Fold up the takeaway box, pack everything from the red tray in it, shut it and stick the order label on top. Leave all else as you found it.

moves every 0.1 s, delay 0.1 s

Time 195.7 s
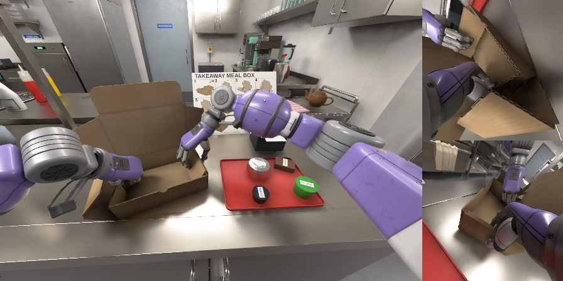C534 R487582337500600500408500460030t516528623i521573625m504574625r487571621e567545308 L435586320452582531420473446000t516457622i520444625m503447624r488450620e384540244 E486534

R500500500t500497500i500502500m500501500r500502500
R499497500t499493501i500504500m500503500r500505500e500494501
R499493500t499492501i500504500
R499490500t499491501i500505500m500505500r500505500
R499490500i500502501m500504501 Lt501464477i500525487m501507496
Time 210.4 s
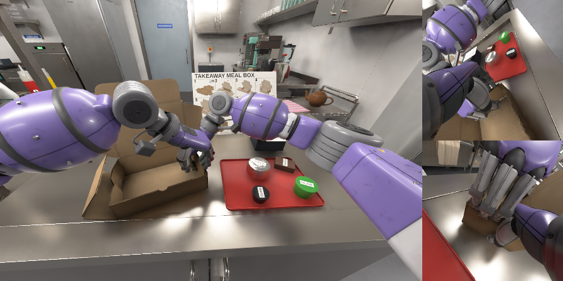C534 R489587338506600503409506460005t516539623i521559625m504559625r487559622e566545308 L489571322494599510408498462035t515478624i521427626m504428626r488429622e407537272 E486534

L497502499i500503499m501501500
L497504499
L498506499m501502500
L498507500m500502500
L497508499i500503499m500502500
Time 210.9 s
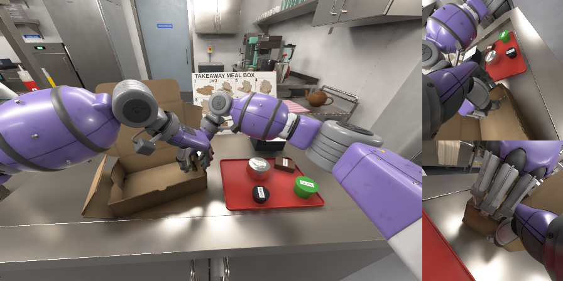C534 R489587338506600503409506460005t516539623i521559625m504559625r487559622e566545308 L488571321494599509408497461035t515478624i521428626m504428626r488429622e407537272 E486534

L497509499i499503499
L497510499i499504499m500502500
Lm500502500
Li500504500
Rt501510496
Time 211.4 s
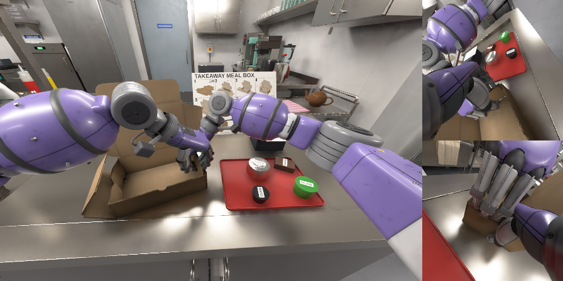C534 R489587338506600503409506460005t516539623i521559625m504559625r487559622e566545308 L488571321495599510408499461035t515478624i521428625m504428625r488429622e406538272 E486534

hold
Li500505500
Rt501508497r500499500
Rt500506498i500497499
Rt500504498 Li500505499
Rt500503499i501498500m500499499 Lm501502501
Rt500502499
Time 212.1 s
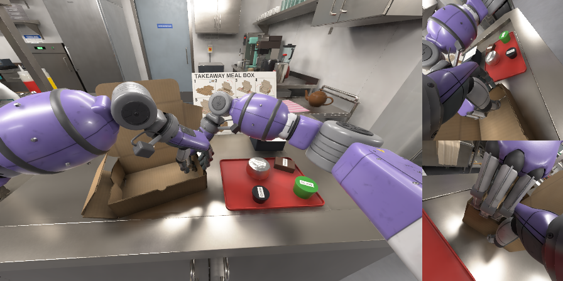C534 R488587338506600503409506460006t516539623i521560625m504559625r487559622e566545308 L488571321495599510408499461034t515478624i521428626m504428625r488429622e406538272 E486534

Rt500502500i500498500
Li500506499
hold
Rt500502499i500499499
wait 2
Rt500501500m500499500 Lm500502502
Ri500498500 Li499506498
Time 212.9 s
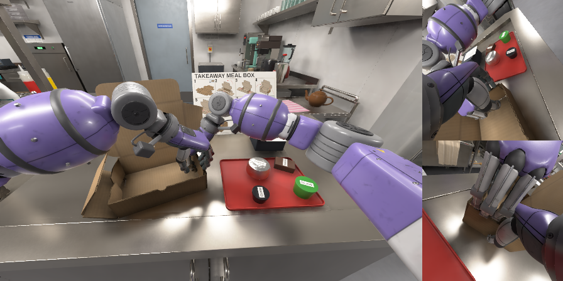C534 R489587338506600503409506460007t516538623i521560625m504560625r487559622e566545308 L488571322495599510408499461034t515478624i521428626m504429625r488429622e406538272 E486534

hold
Li500507498m500502502
Li500507499
L496507500498500501500m500501502
L497505500
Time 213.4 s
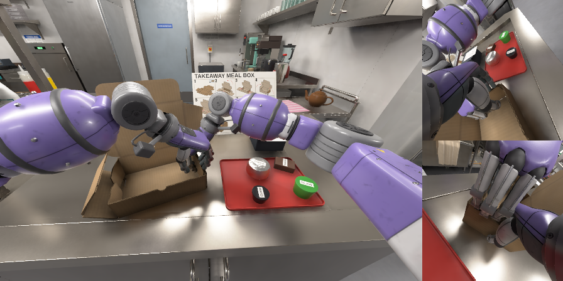C534 R489587338506600503409506460007t516538623i521560626m504560625r487559622e566545308 L489571322495599510408499461034t515478624i521428625m504429625r488429622e406538272 E486534

L497503501498500500500
L498499501498500499500
L497498501
L498499501i500499500m499501499
L499500501500501500500i500495501m500500499
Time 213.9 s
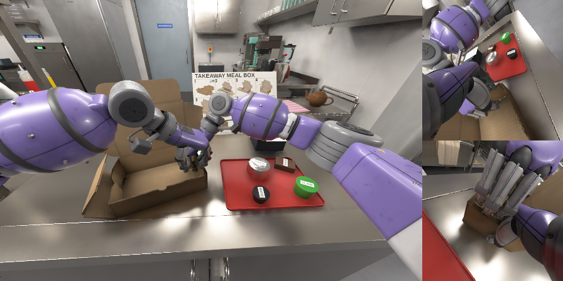C534 R489587338506600503409507460007t516538623i521560626m504560625r487559622e566545308 L488570322496600508408500461030t515478624i521435624m504430627r488429622e406538271 E486534

Li500495501m500499499
hold
Li500498500m500499499
L500500500
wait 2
L500502500
L501503500
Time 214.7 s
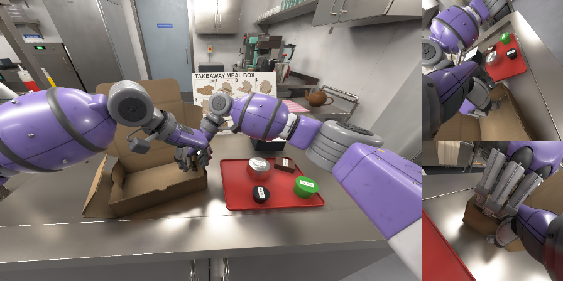C534 R489587338506600503409507460007t516538623i521560626m504560625r487559622e566545308 L488570322497600508408500462034t515478624i521428625m504429625r488429622e406538271 E486534

L501505500
L500506500
L499507500
L499509500
L499510500i501499501
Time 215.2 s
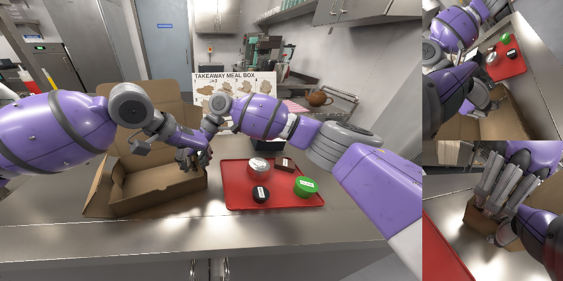C534 R489587338506600503409507460007t516538623i521560626m504560625r487559622e566545308 L488571322497600509408501462033t515478624i521430625m504429625r488429622e406539271 E486534

L499511500
Li501497502
hold
Li501495502
hold
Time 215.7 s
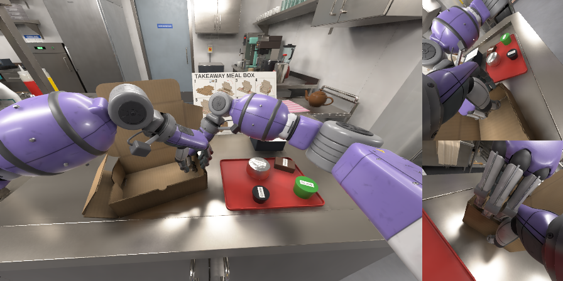C534 R489588338506600503409507460007t516538623i521560626m504560625r487559622e566545308 L488571322499600509408502462032t515477624i521431625m504429625r488429622e405539271 E486534

Li501494502
hold
Rt501502500 Li501493502
Rt500501500i500499500
Rt500499500i500501500m500501500r500501500 Li501493502
Ri500502500m500502500r500502500 Li501492501
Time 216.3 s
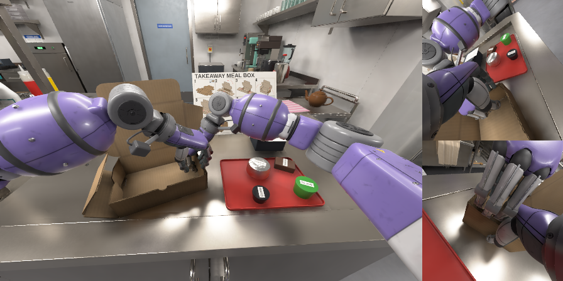C534 R489587338506600503409507460008t516537624i521560626m504560625r487559622e566545308 L488571322499600509408502462033t515477624i521431625m504429625r488429622e405539271 E486534

Rt500498500i500503500m500503500r500503500
Rt500497500i500503500m500503500r500503500 Li501492501
Rt500494500i500505500m500505500r500507500 Li501492502
Rt500489500i500509500m500509500r500510499 L499511500i501492502
Rt500490501i500507500r500509499
